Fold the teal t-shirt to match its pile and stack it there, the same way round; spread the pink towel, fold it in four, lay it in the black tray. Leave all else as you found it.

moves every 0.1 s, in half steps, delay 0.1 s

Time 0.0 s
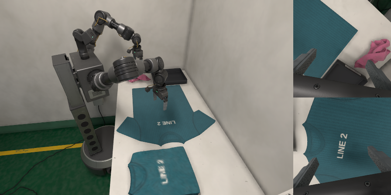C538 R519666446500600500451500587110e476577405 L478644555500600500451500587110e414554578

hold
R497488482500502502500
R493468453498506506500
R491452431497508508500e456466493
R489446423495510510500e452452505
R489444423495510508500e455446517
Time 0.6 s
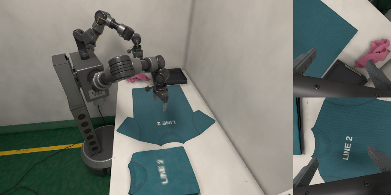C538 R517659435496600499455499589110e469572404 L478644555500600500451500587110e414554578

R489444425495510510500e461452519
R491446425495510510500 L500500502
R491448423495510510500
R491448423495508508500
R491448423495508510500e489462541
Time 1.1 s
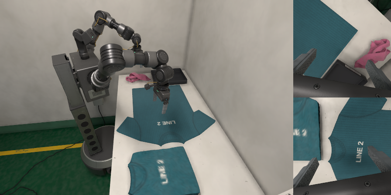C538 R515645416488599497463498593110e461563408 L478644555500600500451500587110e414554578

R489448425495510510500e498460554
R491446425493510510500
R491446425493510510500
R491448423495510510500
R491448421495510510500
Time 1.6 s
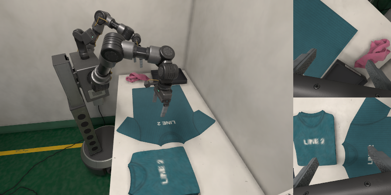C538 R512632397479598495471499596110e465557421 L478644555500600500451500587110e414554578

R489450423495508510500e563520544
R492462443496506506500e558526528
R498484472
hold
R498500500
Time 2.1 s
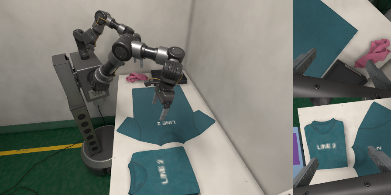C538 R511625386475597494475500597110e474560427 L478644555500600500451500587110e414554578

hold
R498500504500496500495
R497502510502484500500
R495506514504470498490
R495508518506464496500
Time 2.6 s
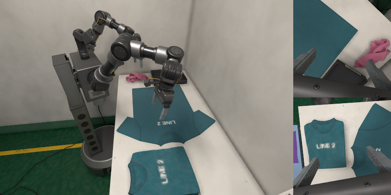C538 R511625387476597493466499594100e471558426 L478644555500600500451500587110e414554578

R495508520506462496495
R495508520506462496500
R495510520506460496495
R495512518506460496500
R495510518506462496495
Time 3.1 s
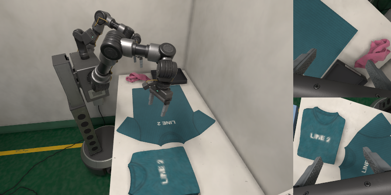C538 R509628392482598491437495577090e461555420 L478644555500600500451500587110e414554578

R495510518506462496500
R495510520506462496495
R495510520506462496500
R495510520506462496495
R495510518506462496500
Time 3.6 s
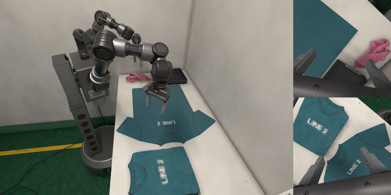C538 R508630396488599491415494552075e453554416 L478644555500600500451500587110e414554578

R495510520508462497495
R495510520508462497500e476506474
R495510520506462496495e478512466
R495510518506462496500
R495510518506462496495
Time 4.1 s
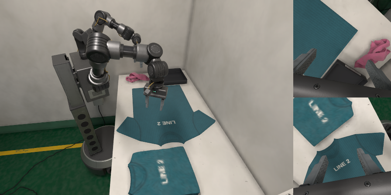C538 R507633401493600494402495521065e448555410 L478644555500600500451500587110e414554578

R495510520506462496500
R495510522506462496495e482510477
R495510522506460496500e484512477
R495510520506460496495
R495510520506462496500
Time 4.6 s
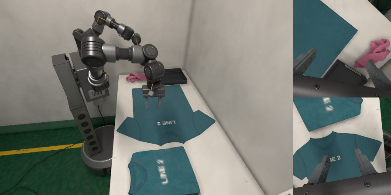C538 R506636406498600497401498487050e443557405 L478644555500600500451500587110e414554578

R495508518506466496500e487514479
R495504512504478498500e493514481
R498502506e499508490
Re500500498
hold
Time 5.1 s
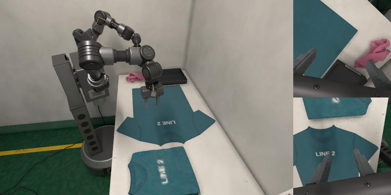C538 R505637408500600500404500472050e442559402 L478644555500600500451500587110e414554578

hold
R500494500 L498496500
R500482500e498482500 L498482500e500484500
R500466500e498466500 L500464500e500466500
R498450500e498452502 L500450500e498452500
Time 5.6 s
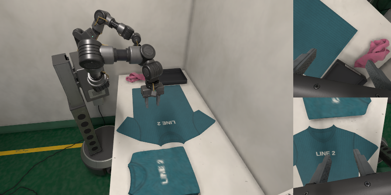C538 R505634408500600500404500472050e442556402 L478640555500600500451500587110e414551578

R498442500e498448504 L498444500e496450498
R500444500e498450504 L500446500e496450498
R500450500e498452502 L500450502e500454500
R500456500e498456500 L500456502e500456500
R500458500e498458498 L500458500e502456502
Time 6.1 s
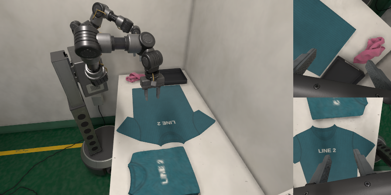C538 R505622408500600500404500472050e442546403 L478629555500600500451500587110e413542577

R500458502e500456498 L500458500e502456500
R498464502e500460494 L498464500e504458502
R500476500e501470492 L498478500e504468502
R500492500e500488494
hold
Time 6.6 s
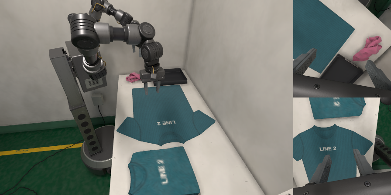C538 R505614408500600500404500472050e442536402 L478621555500600500451500587110e414531578

L502498500
hold
hold
R498498500
R498502498
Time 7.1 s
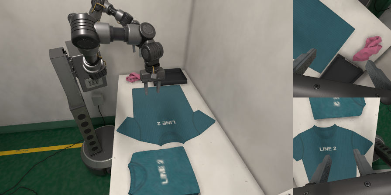C538 R505614408500600500404500472050e442536402 L478621555500600500451500587110e414531578

R501510492502504498500
R499522488506506498500
R499536482510510499500
R499550478512512499500
R501564478514514499500
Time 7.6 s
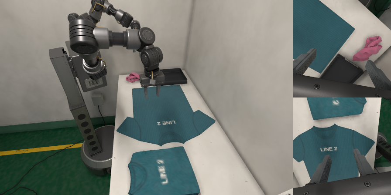C538 R505620405501600506402502478050e441542395 L478621555500600500451500587110e414531578

R501580482516516499500e502576436
R505594490516516499500e507592430
R508604503518516501500e515604433
R513614519520514501500e524610441
R517622539520512503500e535618452
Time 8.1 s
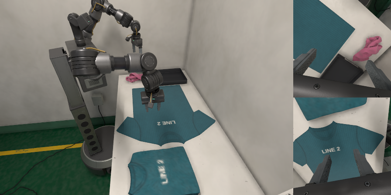C538 R507644404502598521400504492050e444564380 L478620555500600500451500587110e414531578

R524626562520510503500e547628463
R530622584518506505500e562630478
R535614609516500503500e573626495
R539604629514496503500e587622514 L500500502
R542590647510494501500e598610533
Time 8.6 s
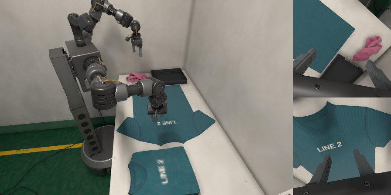C538 R514674426500594535400501495050e460596375 L478621555500600500451500587110e414531578

R543570657506490498500
R541552663502486494500e608574569 Le500500498
R539532665501484490500e609554582
R539514663497482486500e606526593
R534502655493482483500e601510603
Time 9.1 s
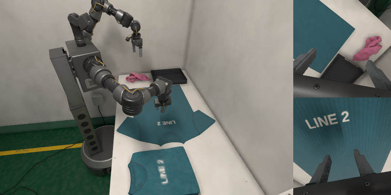C538 R525686466500593537402506483050e487613393 L478621555500600500451500587110e414531577

R532488643491482479500e589492604
R527480630490482475500e579478606
R524474614488484473500e567462603 Le502498502
R520472594486486473500e555456598 Le500502500
R519472577484486475500e544452591
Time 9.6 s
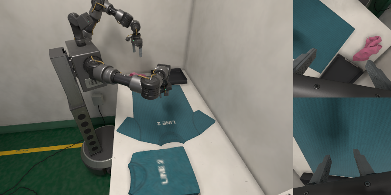C538 R532681496514595529408523468050e505606419 L478621555500600500451500587110e414531577

R518472561486486475500e532448584
R519474549488488477500e523452572
R516476537489492479500e516458561
R512480527489494483500e511466547
R509482519491494485500e507472539
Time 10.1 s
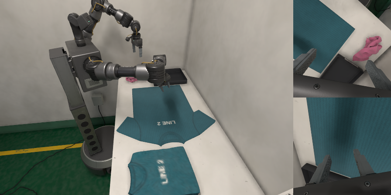C538 R536675508529594520417535457050e511595436 L478621555500600500451500587110e414531577

R507488511e503480520
R504494506498498496500
hold
hold
R500498500
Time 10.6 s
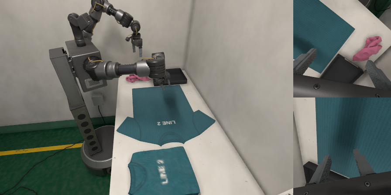C538 R537674509532593518419537454050e512593439 L478621555500600500451500587110e414531577

hold
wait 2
B500500498
B500500493
B500500485
B500500477
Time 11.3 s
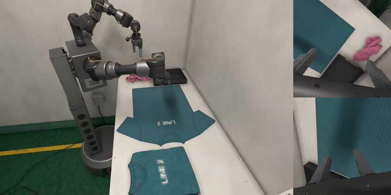C538 R537674508532593518419537455050e510593436 L479621554500600500452500588110e415531577

R500500496 B500500469
L500500496 B500500462
B500500455
B500500449
R498500498 B500500443
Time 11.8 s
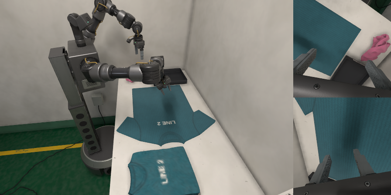C538 R536674486535593514414537466050e498593417 L484621540500600500464500593110e424531570

B500500437
R498500498500502500500 B500500432
B500500428
B500500422
B500500420
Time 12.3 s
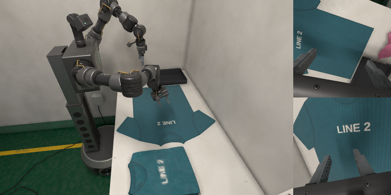C538 R525674448537593505408537489050e472593389 L488621513500600500487500599110e438531555

R498498500 L498498498 B500500416
B500500415
B500500412
B500500411
B500500412
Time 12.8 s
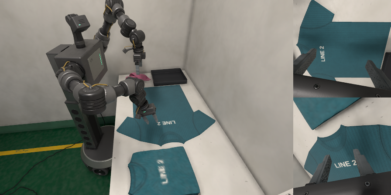C538 R499674405536593493409537517050e430593365 L483621478500600500518500598110e449531533

L500500502 B500500412
B500500413
B500500416
B500500417
B500500420
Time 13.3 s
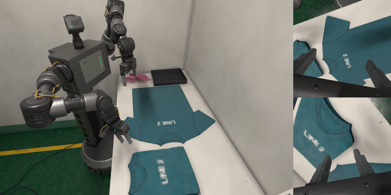C538 R461674371533593483418537544050e383593354 L468621445500600500547500588110e452531509

B500500425
B500500428
B500500433
B500500439
B500500446
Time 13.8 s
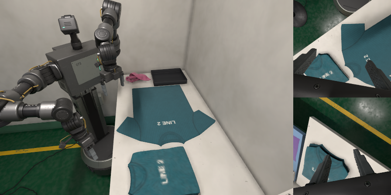C538 R422674353527593475433537564050e344593357 L448621423500600500568500573110e450531489

L502500502 B500500452
R504500500 B500500458
B500500465
L502500502 B500500473
R502498502 B500500480
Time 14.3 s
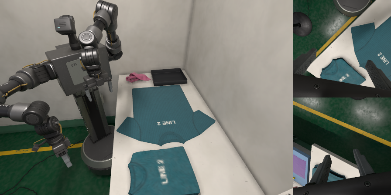C538 R398674347523593471443537574050e323593362 L434621412500600500579500562110e446531479

B500500488
R504498502 L504500502 B501500495
B510500499
B525500500
R504504496500498500500 B541500501
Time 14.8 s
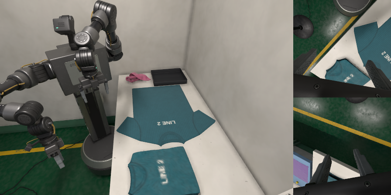C538 R394673346522593470446538575050e322593360 L432620410500600500581500559110e448531474

L509506487 B551500501
B556500501
B555500500
B547500500
B535500500
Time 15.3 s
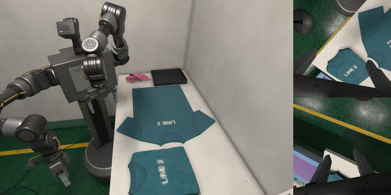C538 R411675323522593470445537575050e338593339 L449621387500600500581500559110e464531452

B518500500
B506500503
B500500510
B499500521
B500500531
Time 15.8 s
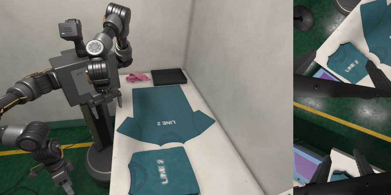C538 R417674319523593470444538574050e345593333 L454620383500600500580500561110e468531451

R508502499 L508502499 B500500540
B500500548
B500500556
B500500564
R502498502 L500498504 B500500569
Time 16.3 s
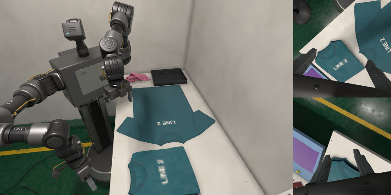C538 R444674324528593475432537563050e373593327 L470621394500600500568500573110e472531464

B500500575
L504502500 B500500580
B500500583
B500500586
B500500586
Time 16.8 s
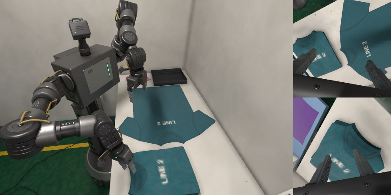C538 R486674344533593483417537542050e417593327 L491621419500600500546500589110e474531487

R500498502 B500500585
B500500583
B500500580
B500500578
L498498502 B500500572
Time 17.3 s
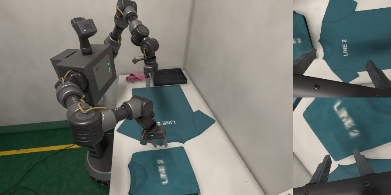C538 R522674377537593494409537516050e461593340 L505621450500600500517500599110e468531510

R498498500 B500500566
B500500558
L498500498 B500500552
R498500498 B500500543
R498500498 L500500498 B500500533
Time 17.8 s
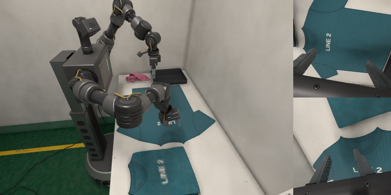C538 R541674408537593502407537496050e488593357 L509621475500600500495500600110e461531524

B500500523
R498500498 B500500514
R498500496 L498500496
hold
hold
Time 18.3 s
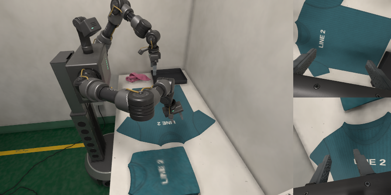C538 R545674416537593504408537490050e494593361 L509621482500600500489500599110e459531527

hold
hold
R502500502 L502504506500498500500
R504502500500500502500 L505510512500494500496
R508506501500500504500 L510516523500488500500
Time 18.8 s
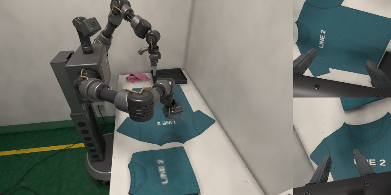C538 R545674416537593504408537490050e494593361 L509621482500600500489500599110e459531528

R510510501500500504500 L516522531500484500493
R514512503500500506500 L521532542500480500500
R516514503499500508500 L525540550500476500496
R520516503497500510500 L528544558500470500500
R520518501497500510500 L530546562500468500495
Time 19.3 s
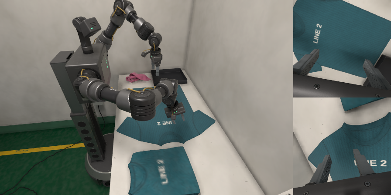C538 R548677416532595504406532490050e496595365 L514628491500600500472500596098e465535534

R522518501499500508500 L530548564500468500500e541530549
R520518501499500508500 L530548564500468500495e546538557
R520518503499500510500 L530550562500468500500e546542559
R522516503497500510497 L532548562500468498496e544544557
R522516501499500510500 L532548564500468498500e540546557
